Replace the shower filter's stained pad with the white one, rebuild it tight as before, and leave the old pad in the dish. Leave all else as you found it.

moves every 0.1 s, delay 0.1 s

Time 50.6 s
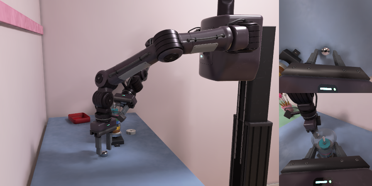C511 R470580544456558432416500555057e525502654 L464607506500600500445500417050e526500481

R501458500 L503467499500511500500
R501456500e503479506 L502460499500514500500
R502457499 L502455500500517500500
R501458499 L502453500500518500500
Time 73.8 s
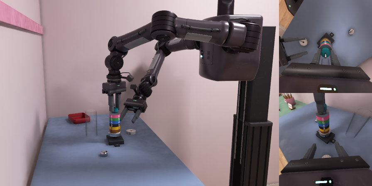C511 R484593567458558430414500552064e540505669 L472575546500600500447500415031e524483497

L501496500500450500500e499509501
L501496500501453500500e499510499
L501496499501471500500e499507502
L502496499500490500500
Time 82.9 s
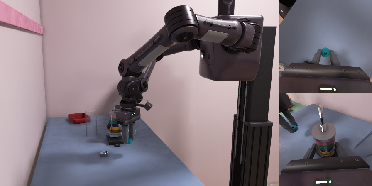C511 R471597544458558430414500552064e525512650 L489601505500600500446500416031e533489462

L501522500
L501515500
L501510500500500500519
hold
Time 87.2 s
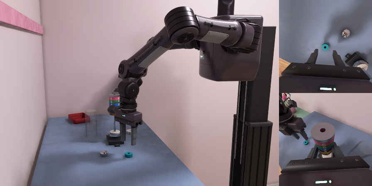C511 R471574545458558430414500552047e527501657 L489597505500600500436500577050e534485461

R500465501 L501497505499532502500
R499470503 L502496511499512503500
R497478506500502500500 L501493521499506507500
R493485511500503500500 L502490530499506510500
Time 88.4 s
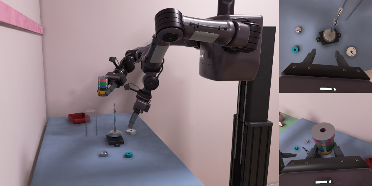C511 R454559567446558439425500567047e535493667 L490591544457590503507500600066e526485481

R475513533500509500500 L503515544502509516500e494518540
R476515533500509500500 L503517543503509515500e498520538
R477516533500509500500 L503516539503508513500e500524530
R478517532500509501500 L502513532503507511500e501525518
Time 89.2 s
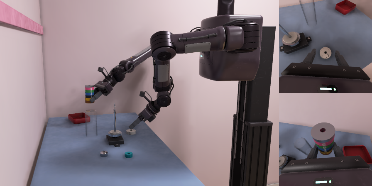C511 R432575598431558456447500584047e535499666 L491602575430568520528500596066e524501504

R480519530500509501500
R482517527500508501500
R486514522500506500500
R489510517500505500500
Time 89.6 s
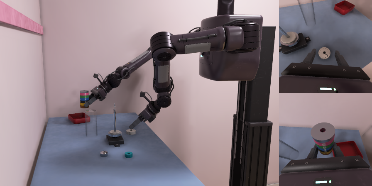C511 R422585611426558466458500591047e533504663 L491602576430568521528500596066e524502504

R493506511
R497503506500502501500
R499500502
hold
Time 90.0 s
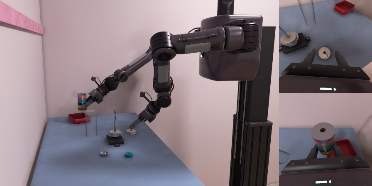C511 R418589617424557470463500593047e531507661 L491602576430568521528500596066e524502504

hold
R502498499
hold
hold
R502497499
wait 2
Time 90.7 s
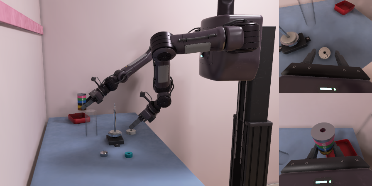C511 R418589617424557470463500593047e531507661 L491602576430568521528500596066e524502504

hold
R500498502 L499503500
R497499504 L496508500e501508500
R494501508 L494513501e502514498
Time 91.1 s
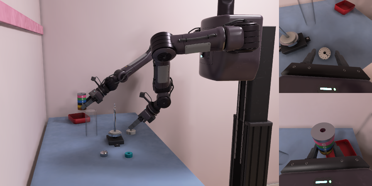C511 R417589618424557470463500593047e531507661 L491603576430568521528500596066e524502504

R490503512 L492515500e503516498
R486503515 L494512500e502513498
R485505517 L497507500500501501500e502510499
R488508516 L500503500
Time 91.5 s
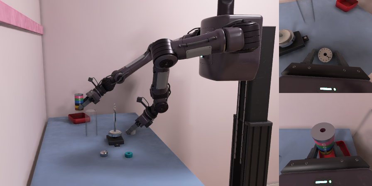C511 R411591624424557469463500593047e529509657 L488609577430568521528500596066e525508503

R492511512 L501500499500500500500
R495516508
R497519504
R500520501
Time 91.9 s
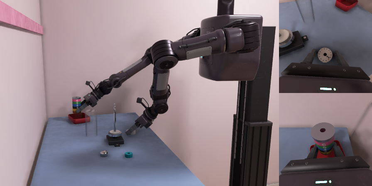C511 R407598629424558469463500593047e526515651 L487610577430568521529500596066e525509503

R501518500
R502515500
R503509499
R503505499
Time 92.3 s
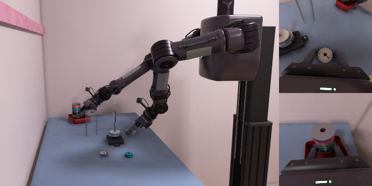C511 R406607629424557470463500593047e524524641 L487610577430568521529500596066e525509503

R503503499
hold
R504499499501500500510
hold
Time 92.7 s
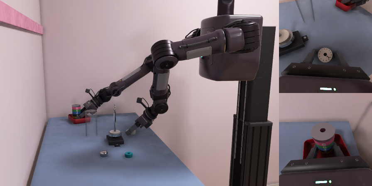C511 R406608629424557470463500593047e524526639 L487610577430568521529500596066e525509503

hold
hold
R503498499500500500500
hold
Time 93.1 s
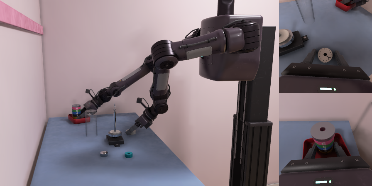C511 R407609630424558470463500593057e524526639 L487610577430568521529500596066e525509503

R502496498
R502493498
R503490499
R503489500
R503490499
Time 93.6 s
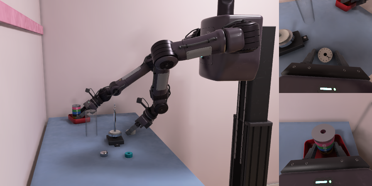C511 R407607629424558470463500593057e524524641 L487610577430568521529500596066e525509503

R503494499
hold
R502497498
R502497498500500500460 L501499499500500500460
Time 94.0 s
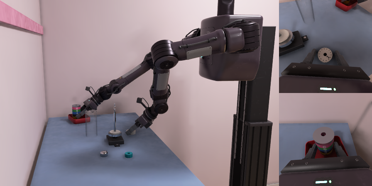C511 R407605630424558470463500593057e525522644 L487610577430568521529500596066e525509503

R502498499500500500460 L501499499500500500460
R503498499500500500460 L501499499500500500460
R503498499
R502497500500500500460 L501499500500500500460
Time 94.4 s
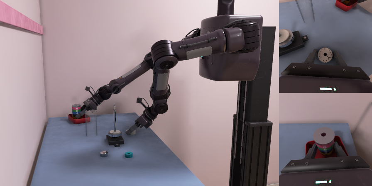C511 R407605629424558470463500593053e525522644 L487610577430568521529500596052e525509503

R502498499500500500490 L501499500500500500490
R502498499500500500490 L502499499500500500490
R502498498500500500490 L502499499500500500490
hold
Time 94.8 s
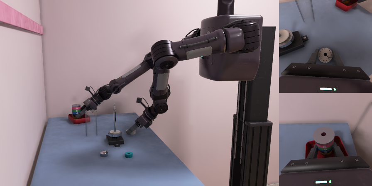C511 R407605630424558470463500593047e524522643 L487610577430568521529500596046e525509503

R503498499
hold
hold
hold
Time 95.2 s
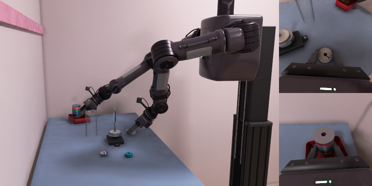C511 R407605629424558470463500593047e525522644 L487610577430568521529500596046e525509503

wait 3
L501499498
hold
L501499499
hold
R503497499
R503494499 L501494499
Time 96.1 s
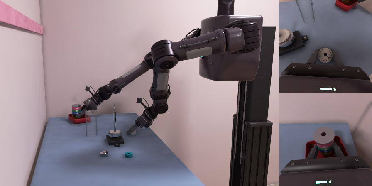C511 R407605629424558470463500593047e525522644 L487610576430568521529500596046e525509502

R502490499 L501487499
R502482498 L501477498
R503476498 L500467497500501501500
R503467498 L498457494500502501500
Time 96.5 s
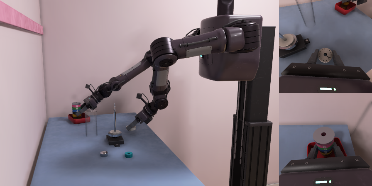C511 R407600629424558470463500593047e525519647 L487603576430568521529500596046e524507500

R503462498 L496452491500504500500
R506459496500499501500 L493452486500506500500
R510459492500498500500e505473516 L490454482500508500500
R515461488500496500500 L487456477500510500500
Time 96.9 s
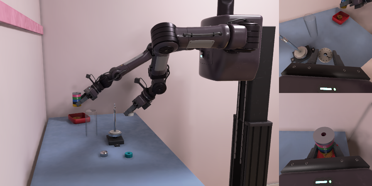C511 R409584628424558469462500593047e528508657 L484582571432568526536500593046e524494489

R519465485500495500500 L486460473500512500500
R525470482500494500500 L484464470501514500500
R528474479500494500500 L482468469501515500500
R531481477500493500500 L483474470500514500500
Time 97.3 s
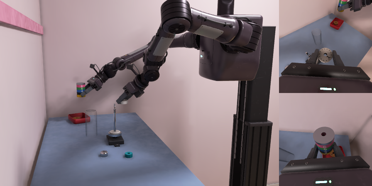C511 R418570621427558464455500589047e534497666 L477565559438568539554500584046e530477470

R533486475500492500500 L486481474500512500500
R535490474500492500500 L490492480500509500500e512506479
R535493474500492500500 L493501486500505500500e506512486
R535494474499491500500 L496507492500503500500
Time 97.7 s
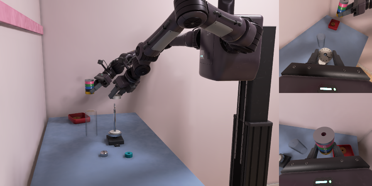C511 R434564609432558455444500583047e544494673 L471559549446568549567500574046e540475455

R535494474499491500500 L499509496
R536494474500492500500 L501506498
R536494473500492500500
R536494473500492500500
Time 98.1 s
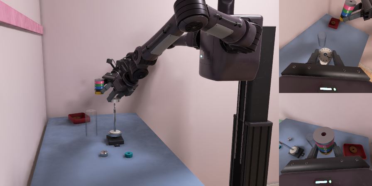C511 R448562599438558447435500576047e548493676 L470562548446568550568500573046e539476455

R535494474500492500500
R535494474500491500500
R536494474500491500500
R536493474500492500500
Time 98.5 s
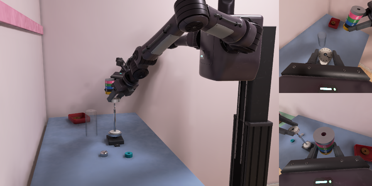C511 R463560587445558439426500567047e553494678 L470562548446568550568500573046e539476455

R535494474500492500500e501498502
R534495475500492500500e499497500
R532494477500493500500e499498500
R528495480500494500500e498499499
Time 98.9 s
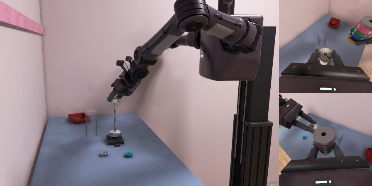C511 R478558576453558434418500558047e555493679 L470562548446568550568500573046e539476455

R521496484499495500500
R514497489499496500500
R509498494
R505499497
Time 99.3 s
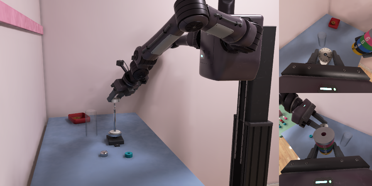C511 R486557571458558430415500552047e555493679 L470562548446568550568500573046e539476455

R503499499
hold
hold
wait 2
R500499500
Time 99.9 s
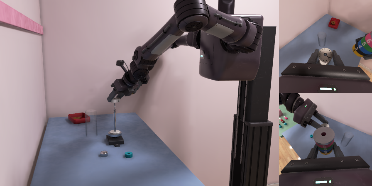C511 R487557570458558430415500552047e555493680 L470562548446568550568500573046e539476455

R500500500
hold
R501499499
hold
hold
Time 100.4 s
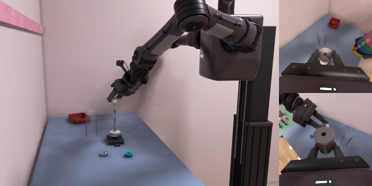C511 R486557570458558430415500552047e555493679 L470562548446568550568500573046e539476455

L501504499
L501509500
L502516500
L501521499e495518502
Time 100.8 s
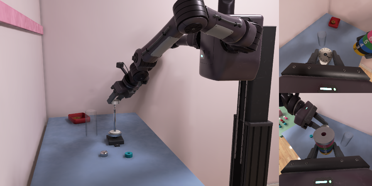C511 R486557570458558430415500552047e555493679 L470565548446568550568500573046e539478456

L501521499e496524500
L501517499
L501512499
L502509499
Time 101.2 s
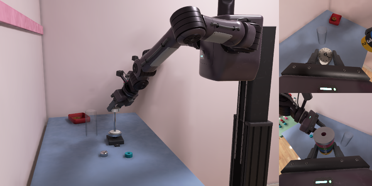C511 R486557570458558430415500552047e555493679 L470574548446568550568500573046e537485456

L502504499
hold
hold
L501504499
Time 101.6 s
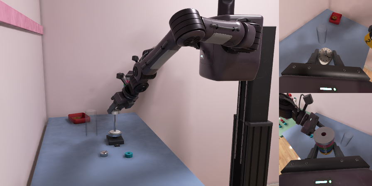C511 R486557570458558430415500552047e555493679 L470576548446568550568500573046e537487456

L501510499
L501519500
L501526500e497522503
L502531499e499529502
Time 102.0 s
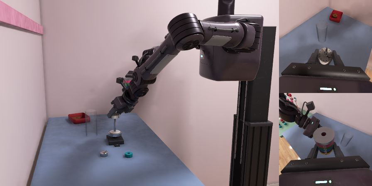C511 R486557570458558430415500552047e555493679 L470582548446568550568500573046e536490457

L501531499
L501524499
L502516499
L502510500
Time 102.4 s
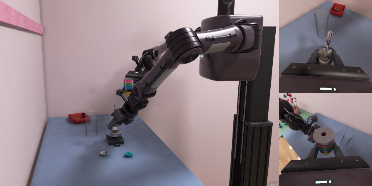C511 R486557570458558430415500552047e555493679 L470595548446568550568500573046e535500459

L501507500500500500516
L501504499
hold
hold
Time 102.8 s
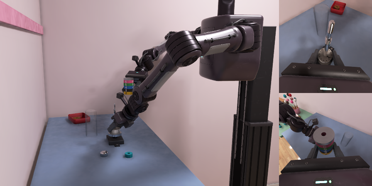C511 R486557570458558430415500552047e555493679 L470597548446568550568500573050e535503460

hold
hold
L502498499
R500499496 L505496496
R498499493 L508494492
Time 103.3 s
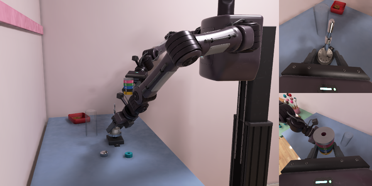C511 R486557570458558430415500552047e555493679 L470597548447568550568500573062e535503460

R495499487 L514489486e513499481
R491498482 L520485480500499500500e520499473
R487498475 L520486476499497498500
R485499471 L517489474496495496488
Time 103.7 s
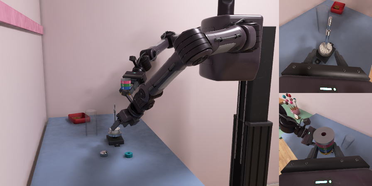C511 R482557562458558430415500552047e545493674 L478592540446569548567500575062e543500449

R484500470e465497474 L512493473494492493500
R483499471500500501500 L508495473494489491500
R486498475 L507497474494488490500
R490500480 L507498473493488489500
